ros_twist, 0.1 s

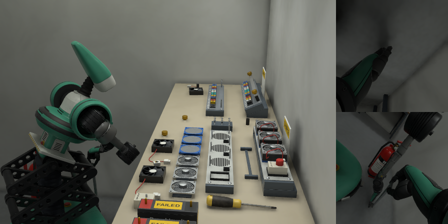R 277 247 431, -13 18 -98, -64 74 22, 4, tips 15 33 124, 16 60 125, 7 45 63, -10 43 56, -22 42 51. L 340 386 125, 86 40 -30, 22 24 95, 30, tips 55 -104 74, 27 -143 97, 4 -154 101, -17 -145 98, -40 -123 85. Base. Camera -389 -2006 1509, 44 84 -31, 88 -47 -1

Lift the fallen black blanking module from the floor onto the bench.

right_twist: {linear: {x: -0.001, y: 0.000, z: 0.037}, angular: {x: 0.03, y: -0.07, z: 0.04}}
right_gripper: {position: 0.000}
right_thumb: {thumb_x: 0.000, thumb_y: 0.000, thumb_z: 0.000}
right_index: {index_x: 0.000, index_y: 0.000, index_z: 0.000}
right_middle: {middle_x: 0.000, middle_y: 0.000, middle_z: 0.000}
right_ring: {ring_x: 0.000, ring_y: 0.000, ring_z: 0.000}
right_little: {little_x: 0.000, little_y: 0.000, little_z: 0.000}
left_twist: {linear: {x: 0.015, y: 0.010, z: 0.051}, angular: {x: 0.07, y: -0.12, z: 0.00}}
left_gripper: {position: 0.030}
left_thumb: {thumb_x: 0.000, thumb_y: 0.000, thumb_z: 0.000}
left_index: {index_x: 0.000, index_y: 0.000, index_z: 0.000}
left_middle: {middle_x: 0.000, middle_y: 0.000, middle_z: 0.000}
left_ring: {ring_x: 0.000, ring_y: 0.000, ring_z: 0.000}
left_little: {little_x: 0.000, little_y: 0.000, little_z: 0.000}
cmd_vel: {linear: {x: 0.000, y: 0.000}, angular: {z: 0.00}}
